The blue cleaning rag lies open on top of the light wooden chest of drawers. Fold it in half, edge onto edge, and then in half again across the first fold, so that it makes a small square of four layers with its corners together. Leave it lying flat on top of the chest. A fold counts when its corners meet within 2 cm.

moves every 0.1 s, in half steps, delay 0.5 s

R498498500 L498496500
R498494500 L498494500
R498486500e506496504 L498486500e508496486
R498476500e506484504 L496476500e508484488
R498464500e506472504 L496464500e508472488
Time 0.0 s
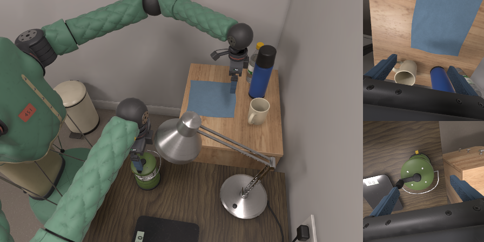C553 R461701366500600500516500599110e403660255 L546701447500600500516500599110e460662540

R496458500e506466504 L496458500e508466486
R498448500e506460504 L498448500e508460486
R498440500e506454506 L498438500e507456484
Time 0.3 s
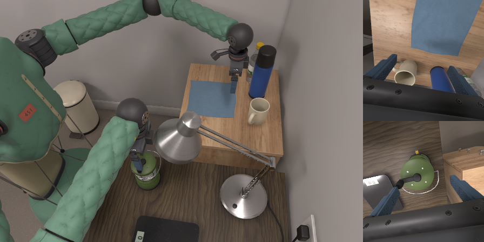C553 R461700366500600500516500599110e403660255 L546701447500600500516500599110e460661540

R498446502e506460506 L498446500e509462484
R498452502e506464504 L498452500e508466486
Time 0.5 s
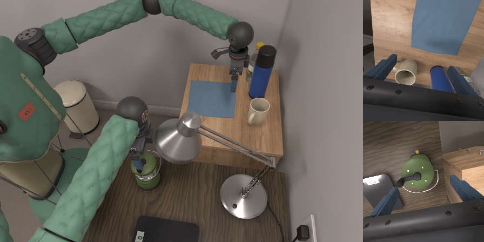C553 R461697365500600500516500599110e403656255 L546698447500600500516500599110e460658540

R498456500e506466504 L498456500e508466486
R498458500e506468504 L498456500e508466486
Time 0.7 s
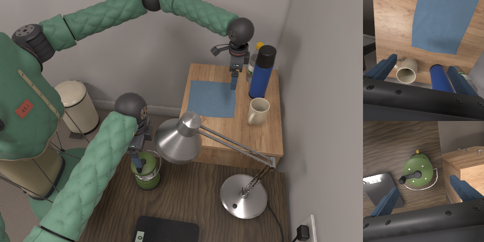C553 R461693365500600500516500599110e402651255 L545693447500600500516500599110e460653540

R498458500e506468504 L498458500e508468486
R498460500e506468504 L498460500e508468486
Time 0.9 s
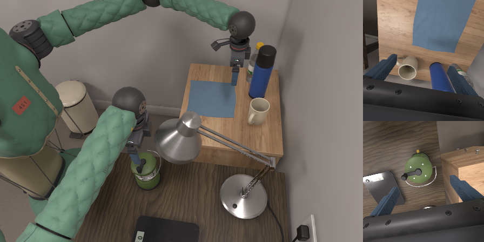C553 R461687365500600500516500599110e402646255 L545687447500600500516500599110e460648540

R498456500e506466504 L498456502e508466486
R498458500e506468504 L496456502e508468486
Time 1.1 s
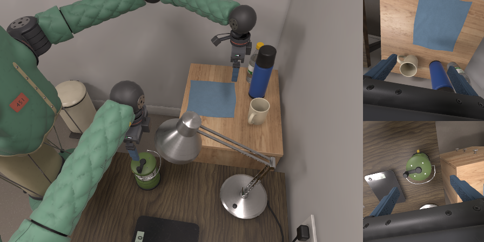C553 R461682366500600500516500599110e403642255 L546682447500600500516500599110e460643540

R498462500e506470504 L496460500e508470486
R498460500e506470504 L498462500e509470484
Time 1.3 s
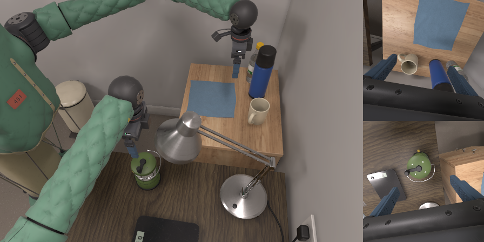C553 R461678366500600500516500599110e403638255 L546678447500600500516500599110e460639540

R498458500e508468504 L498460500e509468484
R498452500e508464504 L498452500e509462484
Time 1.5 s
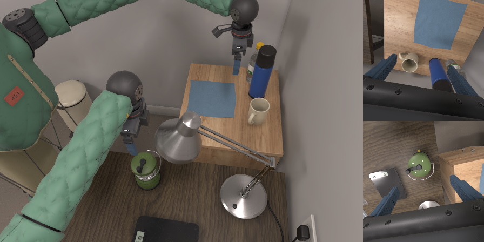C553 R461674366500600500516500599110e402633255 L546674447500600500516500599110e460635540

R496452502e506462504 L496450500e509460484
R496452502e506462504 L498452500e507462484
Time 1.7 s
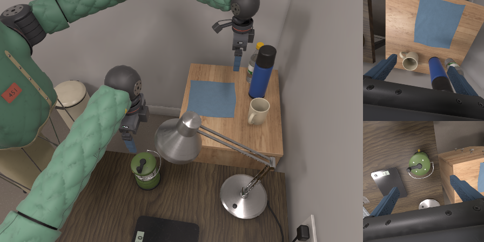C553 R461670366500600500516500599110e402629255 L545670448500600500516500599110e460631540

R496460500e506468504 L498460500e509470484
R498458500e506468504 L498458500e509468484
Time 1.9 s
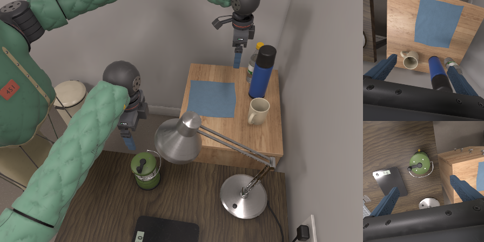C553 R461665365500600500516500599110e402625255 L546666448500600500516500599110e460627540

R498458500e506466504 L498458500e507466484
R498462500e508470504 L496460500e507470484
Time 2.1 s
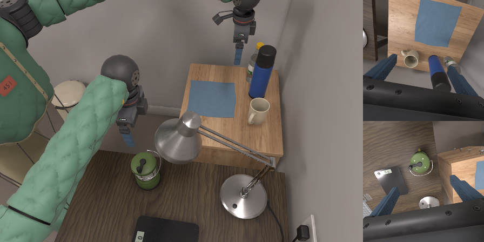C553 R461661365500600500516500599110e402620255 L546661448500600500516500599110e460622540

R498466500e508472504 L496464500e510470486
R498470500e508474504 L498470500e508474486
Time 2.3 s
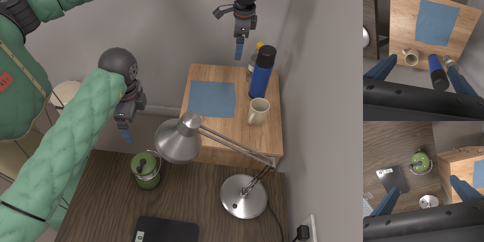C553 R461656366500600500516500599110e402616255 L546657448500600500516500599110e460618540

R496480500e506484504 L498482500e509486484
hold
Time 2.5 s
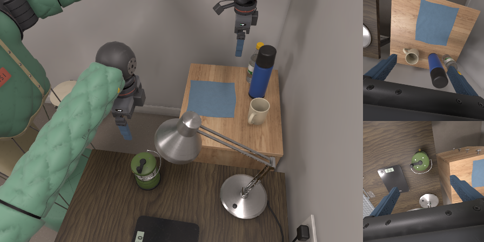C553 R461652366500600500516500599110e402612255 L546653447500600500516500599110e460614540

hold
L498494500
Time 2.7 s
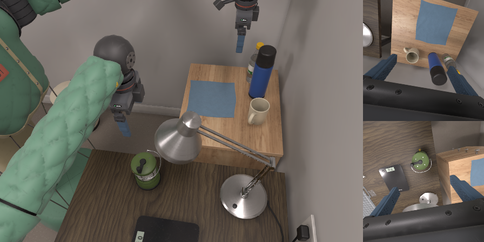C553 R461649365500600500516500599110e402608255 L546649448500600500516500599110e460610540

hold
hold
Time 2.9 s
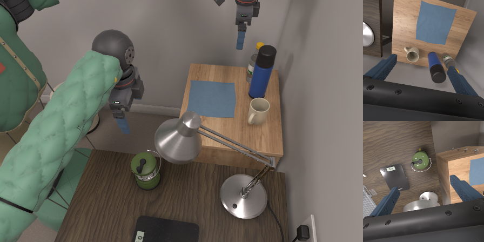C553 R461646365500600500516500599110e402605255 L546646448500600500516500599110e460607540

R505498526500500498492 L498506510500500500492
R516500554498500494485 L501518522500500500485
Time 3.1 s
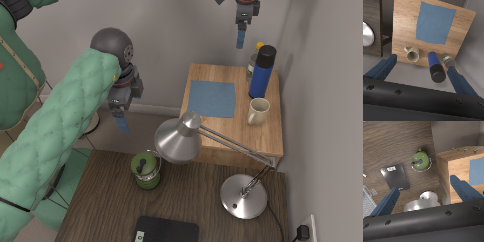C553 R461646365500600500516500599110e402605255 L546646447500600500516500599110e460607540

R527502585498498494500 L505534536
R533504605498498494489e585496581 L507542542498498500492
